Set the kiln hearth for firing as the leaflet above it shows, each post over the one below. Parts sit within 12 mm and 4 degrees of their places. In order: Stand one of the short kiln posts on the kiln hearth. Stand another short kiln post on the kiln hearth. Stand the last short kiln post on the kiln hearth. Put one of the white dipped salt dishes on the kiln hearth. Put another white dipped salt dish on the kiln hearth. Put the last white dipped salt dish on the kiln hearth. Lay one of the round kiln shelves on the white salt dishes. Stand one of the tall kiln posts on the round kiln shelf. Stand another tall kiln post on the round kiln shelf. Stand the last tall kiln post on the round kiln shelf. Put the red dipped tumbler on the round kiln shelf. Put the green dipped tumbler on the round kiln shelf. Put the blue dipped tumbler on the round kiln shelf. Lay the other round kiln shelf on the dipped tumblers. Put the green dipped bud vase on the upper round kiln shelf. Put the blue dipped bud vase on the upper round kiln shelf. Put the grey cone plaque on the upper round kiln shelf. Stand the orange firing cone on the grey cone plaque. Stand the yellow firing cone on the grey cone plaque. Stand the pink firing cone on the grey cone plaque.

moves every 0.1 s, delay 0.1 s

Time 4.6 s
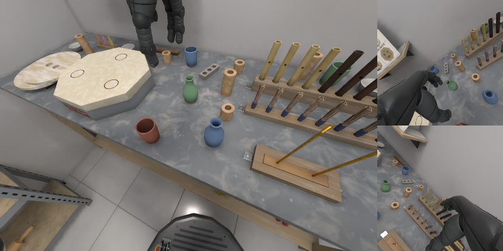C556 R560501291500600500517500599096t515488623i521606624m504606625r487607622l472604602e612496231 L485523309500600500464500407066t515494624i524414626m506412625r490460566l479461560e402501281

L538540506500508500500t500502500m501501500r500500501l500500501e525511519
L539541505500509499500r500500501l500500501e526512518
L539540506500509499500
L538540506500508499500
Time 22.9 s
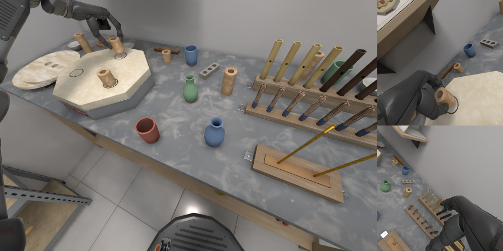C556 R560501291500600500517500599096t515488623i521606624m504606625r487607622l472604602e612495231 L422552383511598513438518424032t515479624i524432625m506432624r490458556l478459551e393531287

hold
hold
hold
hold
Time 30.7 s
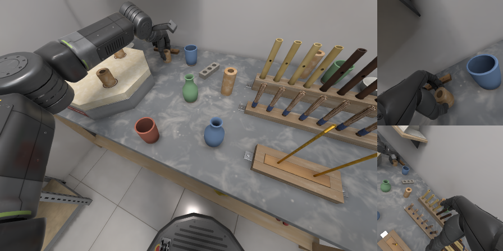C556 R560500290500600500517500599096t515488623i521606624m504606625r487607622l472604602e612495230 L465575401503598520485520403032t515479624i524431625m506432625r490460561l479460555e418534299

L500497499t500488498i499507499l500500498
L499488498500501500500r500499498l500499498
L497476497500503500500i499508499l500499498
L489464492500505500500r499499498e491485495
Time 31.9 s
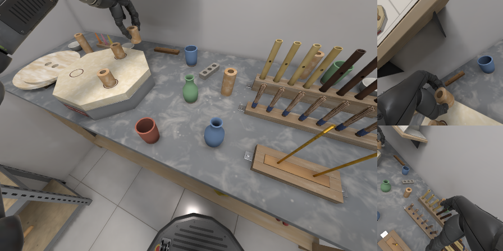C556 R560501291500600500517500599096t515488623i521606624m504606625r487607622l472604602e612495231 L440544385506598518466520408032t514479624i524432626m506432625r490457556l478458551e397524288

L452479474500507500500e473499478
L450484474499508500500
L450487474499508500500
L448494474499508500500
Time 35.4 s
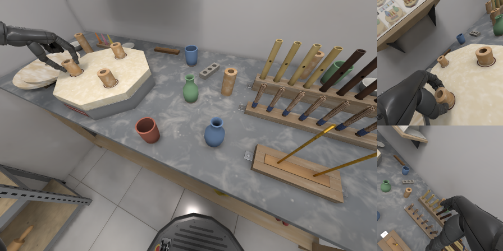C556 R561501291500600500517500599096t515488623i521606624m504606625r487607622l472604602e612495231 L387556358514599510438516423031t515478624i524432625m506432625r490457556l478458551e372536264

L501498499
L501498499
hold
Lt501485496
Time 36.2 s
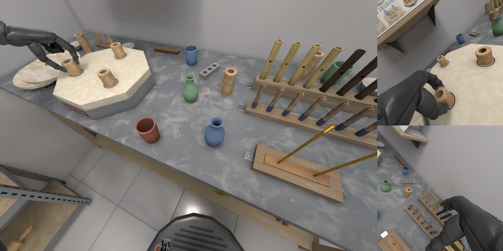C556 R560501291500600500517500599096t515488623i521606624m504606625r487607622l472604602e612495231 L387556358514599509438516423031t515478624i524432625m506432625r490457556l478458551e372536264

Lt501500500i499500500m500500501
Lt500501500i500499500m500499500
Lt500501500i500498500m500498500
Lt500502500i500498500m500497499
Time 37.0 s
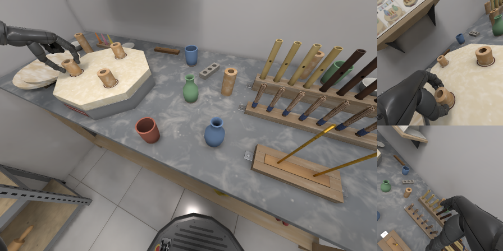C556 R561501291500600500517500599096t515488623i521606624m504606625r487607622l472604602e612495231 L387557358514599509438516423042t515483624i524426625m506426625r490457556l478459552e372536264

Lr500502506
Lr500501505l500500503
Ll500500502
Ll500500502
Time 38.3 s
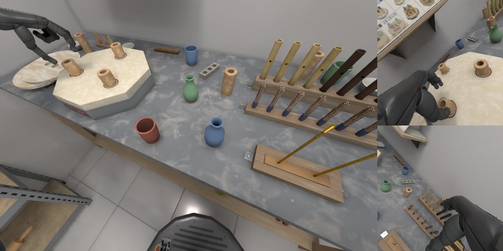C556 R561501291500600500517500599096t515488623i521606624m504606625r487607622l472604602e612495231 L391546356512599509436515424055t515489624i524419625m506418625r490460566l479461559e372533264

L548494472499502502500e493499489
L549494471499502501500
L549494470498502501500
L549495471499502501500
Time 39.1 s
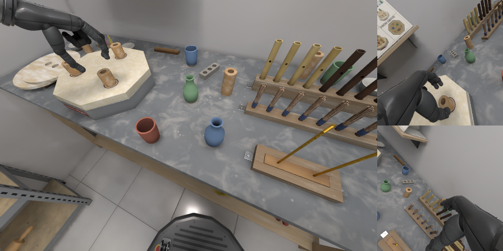C556 R560501291500600500517500599096t515488623i521606624m504606625r487607622l472604602e612495231 L432541333508600506431509428055t515489624i524419625m506418625r490460566l479461559e369532260

L548491470499502501500e511487512
L547490470499503501500e513486516
L547489470499502502500e516483518
L547488470499502502500
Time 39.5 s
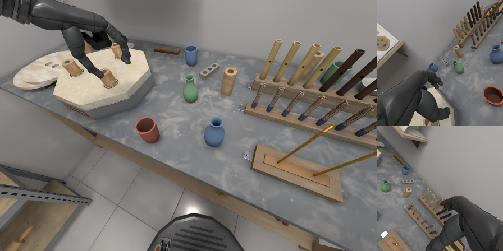C556 R560501291500600500517500599096t515488623i521606624m504606625r487607622l472604602e612495231 L450538321505600504429507430055t515489624i524419625m506418625r490460566l479461559e373527264

L546488470498502502500
L546487470498503501500
L545487471499503501500
L542488472499503502500e529474517
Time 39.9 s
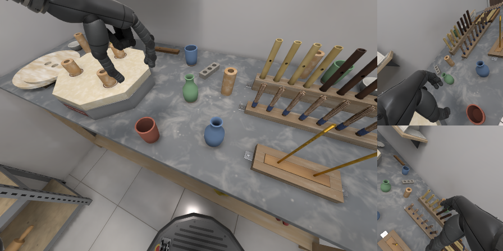C556 R560500291500600500517500599096t515488623i521606624m504606625r487607622l472604602e612495231 L469533310502600502427503432055t515489624i524419625m506418625r490460566l479461559e382519273

L536490476499502502500
L528492481499502502500
L518495488
hold
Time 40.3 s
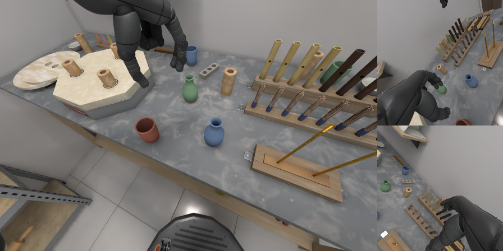C556 R560501291500600500517500599096t515488623i521606624m504606625r487607622l472604602e612495231 L484530301499600501424500435055t515489624i524419625m506418625r490460566l479461559e392510279

hold
L499499499
hold
hold
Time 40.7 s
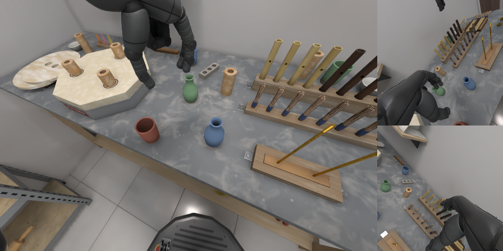C556 R560501291500600500517500599096t515488623i521606624m504606625r487607622l472604602e612495231 L486529299499600501424500435055t515489624i524419625m506418625r490460566l479461559e394509280

Rr500498500
Ri501500500m501500500r500475500l501490505
Ri502500500m502500500r501445484l504460505
Rr502440459l507438484
Ri502500500r502461446l506447457
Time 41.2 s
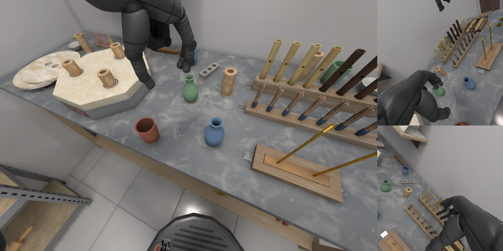C556 R560501291500600500517500599096t515488623i522605624m505606625r488565615l474578610e612495231 L486529299499600501424500435055t515489624i524419625m506418625r490460566l479461559e394509280

Rr502487461l503475456
Rl500497472
Rr500500496l500501493
Rl501500498
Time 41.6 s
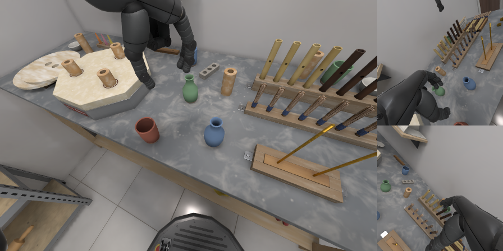C556 R560501291500600500517500599096t515488623i524605624m506606625r490540568l478538564e612495231 L486529299499600501424500435055t515489624i524419625m506418625r490460566l479461559e394509280

R499499499r500500499l501500498
R498499501501499501500
R496500502501498502500
R495501504502497503500
R493501506502497504500e501502501
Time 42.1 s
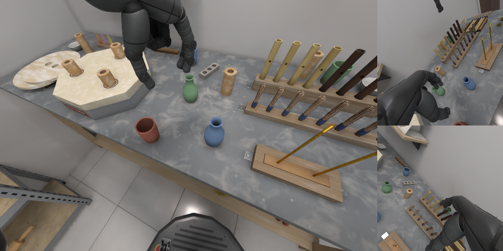C556 R559501292498600501515499599096t515488623i524605624m506606625r490540566l479539560e612496231 L486529299499600501424500435055t515489624i524419625m506418625r490460566l479461559e394509280

R491500508503496505500e501502500
R489500509503495506500e502503501
R488501510504494507500e503505502
R487501512505493508500e503505502
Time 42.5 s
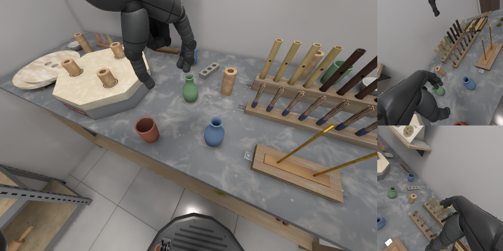C556 R555502295491600504510497599096t515488623i524605624m506606625r490540566l479539560e613497231 L486529299499600501424500435055t515489624i524419625m506418625r490460566l479461559e394509280

R485501513506492509500e504507502
R483500514506492510500e504507502
R482498514507492511500e504507502
R481497514507492513500e504508502
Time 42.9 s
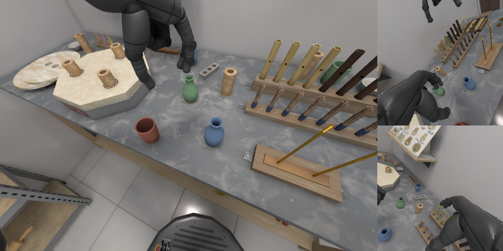C556 R549502301478597510499490599096t515488623i524605624m506606625r490540566l479539560e614499232 L486530299499600501424500435055t515489624i524419625m506418625r490460566l479461559e394509280

R481495514508491514500e505509502
R481494514509491515500e505510503
R481491514510492516500e505510502
R482490514510492517500e505511502
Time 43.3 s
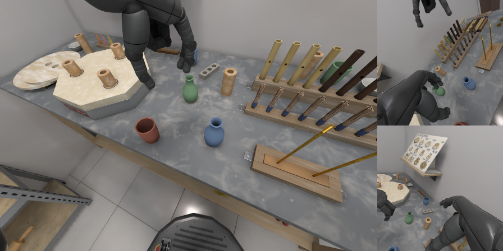C556 R541500307461591515491480598096t515488623i524605624m506606625r490540566l479539560e616502233 L486530299499600501424500435055t515489624i524419625m506418625r490460566l479461559e394509280

R483487514511492518500e505511502
R485485513511493519500e506511501
R487483511512493520500e507513501
R491480511513494521500e506512501
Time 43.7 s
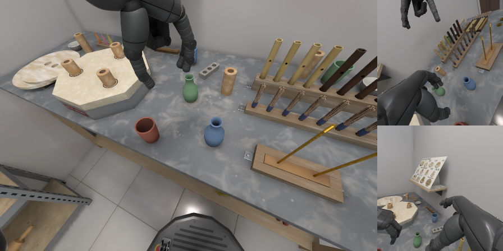C556 R533494313436573522488462592096t515488623i524605624m506606625r490540566l479539560e618506233 L486529299499600501424500435055t515489624i524419625m506418625r490460566l479461559e394509280

R495478511513495523500e506513501
R497476507512496524500e506513500
R496473498509495529500e505512500
R492469485502492536500e506510496
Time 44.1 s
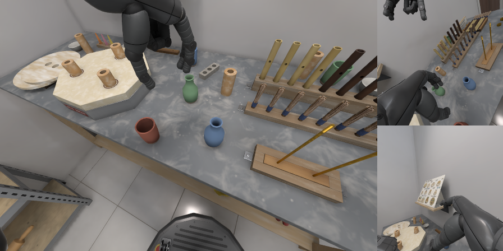C556 R530486318417549526495446584096t515488623i524605624m506606625r490540566l479539560e620511234 L486530299499600501424500435055t515489624i524419625m506418625r490460566l479461559e394509280

R491466473495489542500
R496466468489486547500
R504467469487485548500
R514472474485485549500
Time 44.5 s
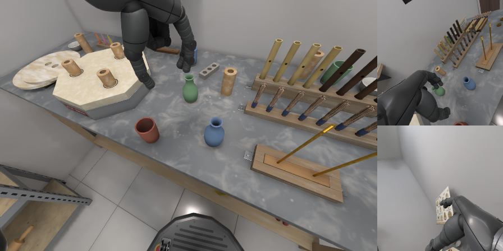C556 R527470307401491510514456589096t515488623i524605624m506606625r490540566l479539560e623513231 L486529299499600501424500435055t515489624i524419625m506418625r490460566l479461559e394509280

R523476478480484551500e505508493
R523484487472481549500e504504493
R515492494466476543500e501498494
R505499500464474536500
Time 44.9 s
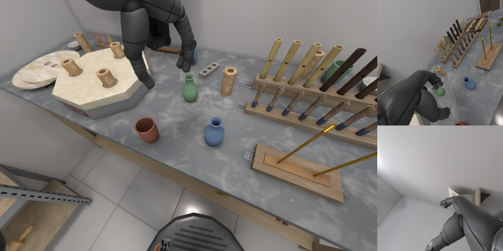C556 R535460300423437503511491599096t515488623i524605624m506606625r490540566l479539560e625516227 L486529299499600500424500435055t515489624i524419625m506418625r490460566l479461559e394509280

R502502503463474534500
R504500507464477534500
R509497511466479535500
R512495513469482535500
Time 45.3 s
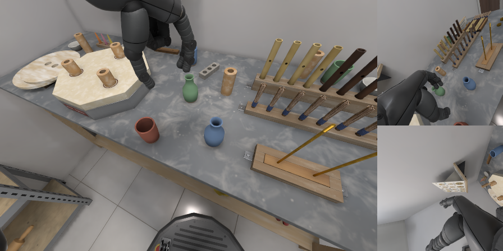C556 R540459303462411526465540585096t515488623i524605624m506606625r490540566l479539560e625514225 L486529299499600501424500435055t515489624i524419625m506418625r490460566l479461559e394509280

R511497514469484536500
R508499512469484535500
R504501509470484534500
R500503506471484534500
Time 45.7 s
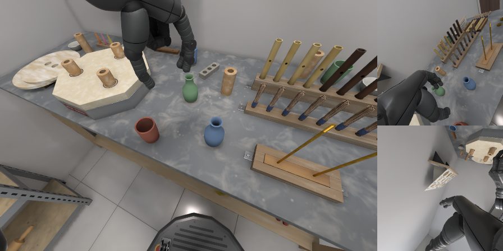C556 R545459310495420559427544553096t515488623i524605624m506606625r490540566l479539560e624512226 L486529299499600501424500435055t515489624i524419625m506418625r490460566l479461559e394509280

R500505505471486534500
R512505509471492534500e499499503
R547505522471505536500e501502500
R585510532470519534500e504505495
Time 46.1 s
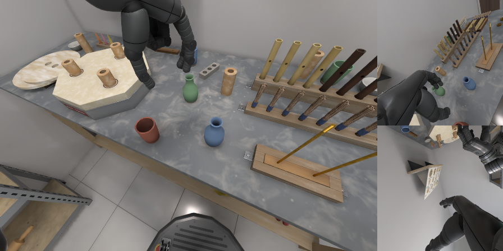C556 R550463315515452587405519527096t515488623i524605624m506606625r490540566l479539560e623510226 L486529299499600501424500435055t515489624i524419625m506418625r490460566l479461559e394509280

R608519531469527531500
R606528518470527528500
R596534505471524527500
R584538493472521527500
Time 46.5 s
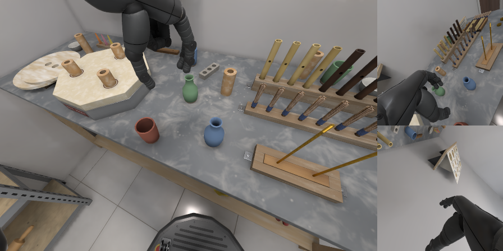C556 R591474326555505584416497555096t515488623i524605624m506606625r490540566l479539560e624512224 L486530299499600500424500435055t515489624i524419625m506418625r490460566l479461559e394509280

R571540485473518526500
R559539479474515524500
R547536475476511523500e502501494
R538532472478509522500e502501493
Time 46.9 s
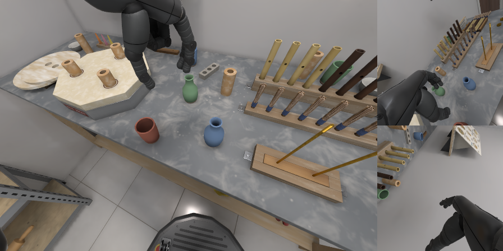C556 R619492320561553559433495574096t515488623i524605624m506606625r490540566l479539560e626515221 L486530299499600501424500435055t515489624i524419625m506418625r490460566l479461559e394509280

R531528471480507520500e502502494
R523524472482505519500e501502496
R518521472484503518500
R514517474486502516500
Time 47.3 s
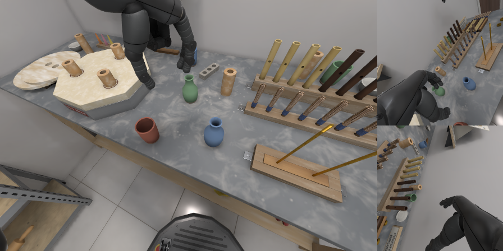C556 R630504308546582536441498581096t515488623i524605624m506606625r490540566l479539560e627516218 L486529299499600501424500435055t515489624i524419625m506418625r490460566l479461559e394509280

R510512476489501513500
R507510478491501512500
R505508481492500510500
R504506484493500508500
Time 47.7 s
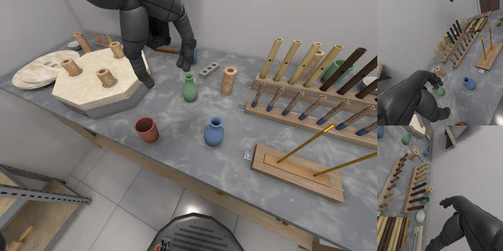C556 R634510298529593522442499582096t515488623i524605624m506606625r490540566l479539560e628517216 L486529299499600501424500435055t515489624i524419625m506418625r490460566l479461559e394509280

R502504488495500506500
R501502491496500505500
R500500495
hold
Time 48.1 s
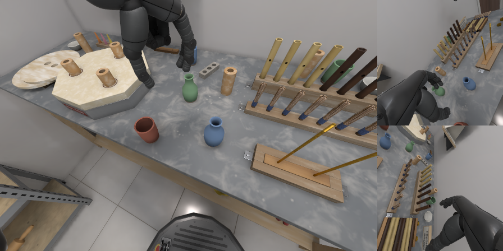C556 R635512293522596516442500581096t515488623i524605624m506606625r490540566l479539560e628518215 L486529299499600501424500435055t515489624i524419625m506418625r490460566l479461559e394509280

R499499499500500500500
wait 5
R498497499
R497497498
hold
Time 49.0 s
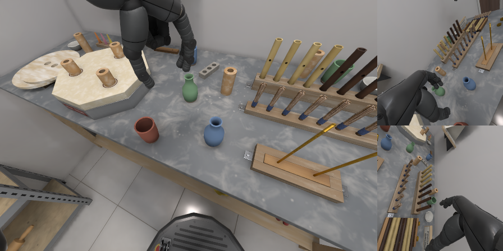C556 R635512293521597515442500581096t515488623i524605624m506606625r490540566l479539560e628518215 L486529299499600501424500435055t515489624i524419625m506418625r490460566l479461559e394509280

hold
R499498499
hold
R499500502t500504501i500493501m500496500
R500506509t500510501i500492501m500490500
R502513518t500510501i500493501m500490500
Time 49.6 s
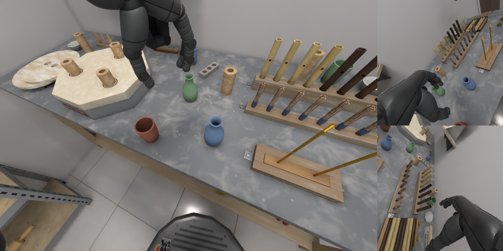C556 R635512293521597515442500581096t515489623i524604625m506606625r490540566l479539560e628518215 L486529299499600501424500435055t515489624i524419625m506418625r490460566l479461559e394509280

R503522526i500496500m500495500e499502509
R504528531i500498500
R504534534m500499500
R504537535
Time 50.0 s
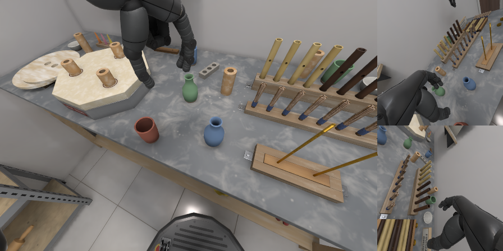C556 R636519301521597515442500581083t515498624i524596626m506597625r490540566l479539560e628519219 L486529299499600501424500435055t515489624i524419625m506418625r490460566l479461559e394509280

R505539535
R505539534
R505539533
R505540532e495508521
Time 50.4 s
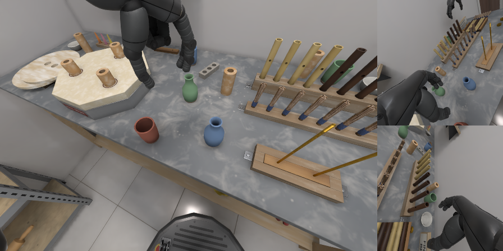C556 R639536317521597515442500581082t515498624i524596626m506596625r490540566l479539560e627523226 L486529299499600501424500435055t515489624i524419625m506418625r490460566l479461559e394509279

R505540531
R505540529
R505540526
R504536521
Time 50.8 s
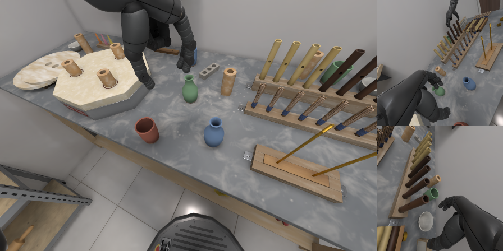C556 R641554330521597515442500581082t515498624i524596625m506596625r490540566l479539560e625527235 L486529299499600501424500435055t515489624i524419625m506418625r490460566l479461559e394509280

R503529515
R501520508
R499509503
R499501500
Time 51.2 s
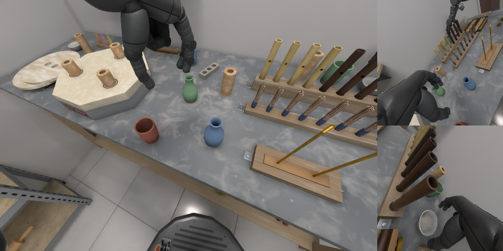C556 R643567337521597515441500581082t515498624i524596625m506596625r490540566l479539560e622532241 L486529299499600501424500435055t515489624i524419625m506418625r490460566l479461559e394509279

hold
hold
R498504498
R498510498
R498515498
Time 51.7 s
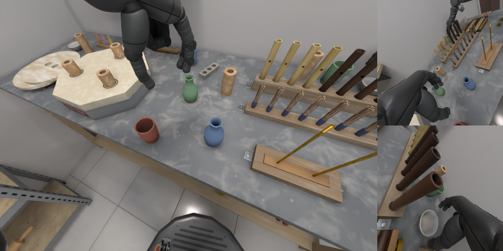C556 R643568338521597515442500581082t515498624i524596625m506596625r490540566l479539560e623533241 L486529299499600501424500435055t515489624i524419625m506418625r490460566l479461559e394509279

R498516499
R499516499e501504500
R499514499
R499507499
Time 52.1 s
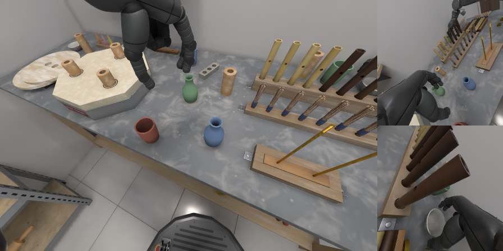C556 R642575337521597515442500581082t515498624i524596625m506596625r490540566l479539560e624536240 L486529299499600501424500435055t515489624i524419625m506418625r490460566l479461559e394509279

hold
R499498499
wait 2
Rt500506500i500495500m500495500
hold
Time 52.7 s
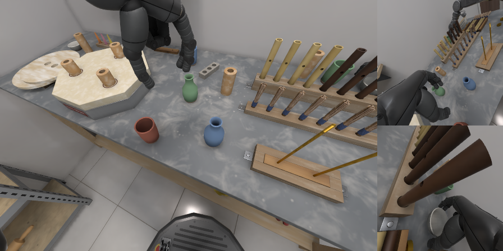C556 R642577337521597515442500581082t515498624i524596625m506596625r490540566l479539560e624536239 L486529299499600501424500435055t515489624i524419625m506418625r490460566l479461559e394509279

Rt500506500m500495500
Rt500505500i500496500m501495500
Rt500505500i500495500m501495500
Rt500505500m500495500
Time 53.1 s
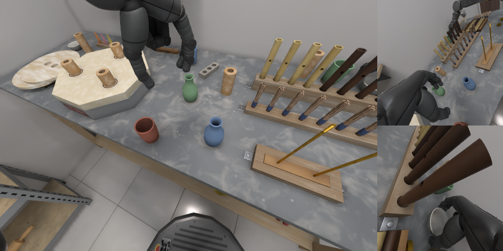C556 R642577337521597515442500581070t515505624i524590625m506590625r490540566l479539560e624536239 L486529299499600501424500435055t515489624i524419625m506418625r490460566l479461559e394509279

Rt500505500i500495500m500495500
Rt500505500i500495500m500495500
Rt500499500m500500499
Rt500504500i500499500m500499500l500500499
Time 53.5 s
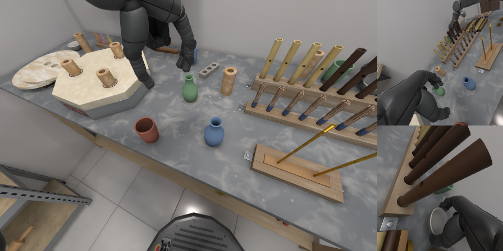C556 R642577337521597515442500581061t515508624i524585625m506585625r490540566l479539560e624536239 L486529299499600501424500435055t515489624i524419625m506418625r490460566l479461559e394509279

Rt500510500i499498500m500497500r500500498l500500498
Rt500514500i499497500m500495500r500500497l501500497
Ri499495500m500494499r500500497
Ri500494500m500493499r500500497l501500497
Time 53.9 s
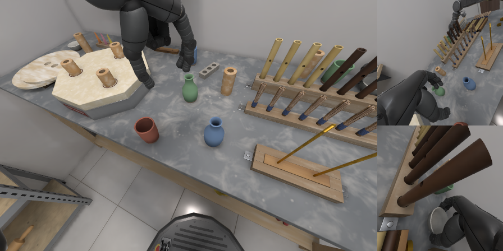C556 R642577337521597515442500581060t515511625i524585625m506585626r490540563l479539557e624536239 L486529299499600501424500435055t515489624i524419625m506418625r490460566l479461559e394509279

Ri500493500r500500497
Rt501511499r500500497l500500497
Ri499494500r500500497
R499497499
R498488499r500501497l500501498
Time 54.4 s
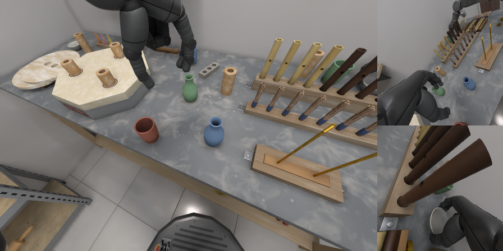C556 R642577337521597515442500581060t515510625i524584626m507585625r490540560l479539554e624536239 L486529299499600501424500435055t515489624i524419625m506418625r490460566l479461559e394509279

R496476500
R489464502
R481457503
R473453504r499501499l500501499
